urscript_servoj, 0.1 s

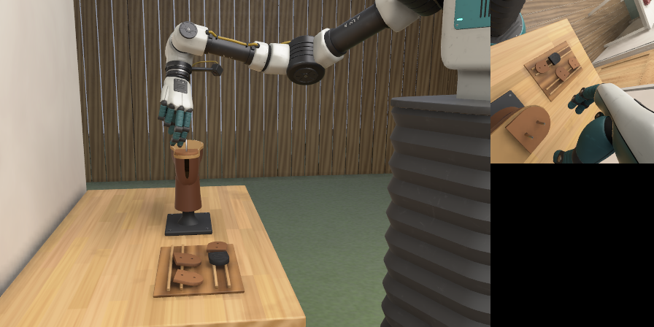R joints 23 59 75 80 -93 -96, 424 -564 252, 21 -24 -95, 16 96 -21, 66, tips 15 6 124, 24 87 126, 6 87 125, -10 40 66, -21 39 59. Torso joints 448. Base. Camera 809 596 420, -44 -88 -20, -89 45 0
servoj([0.3960, 1.0267, 1.3039, 1.3995, -1.6275, -1.6826])
rq_move(79)
set_thumb([0.015, 0.006, 0.124])
set_index([0.024, 0.087, 0.126])
set_middle([0.006, 0.087, 0.125])
set_ring([-0.010, 0.040, 0.066])
set_little([-0.021, 0.039, 0.059])
set_torso([0.448])
set_base([0.000, 0.000, 0.0000])

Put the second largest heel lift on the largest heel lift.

servoj([0.1927, 1.0342, 1.5657, 1.2955, -1.3585, -1.7592])
set_middle([0.006, 0.087, 0.126])
set_little([-0.021, 0.039, 0.060])
set_base([0.000, 0.000, 0.0003])
